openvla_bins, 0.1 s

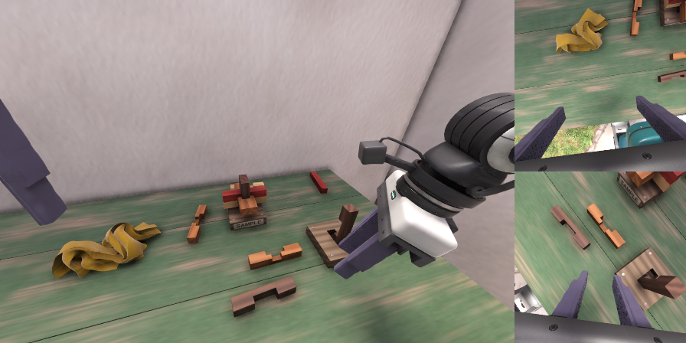R 163 158 317, -27 75 60, 50 -42 75, 45. L -280 46 159, 0 87 49, 97 -13 22, 128. Base. Camera 402, 0 -87 -49

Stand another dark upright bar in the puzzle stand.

115 130 131 131 91 126 89 128 128 128 128 128 128 255 128 128 128
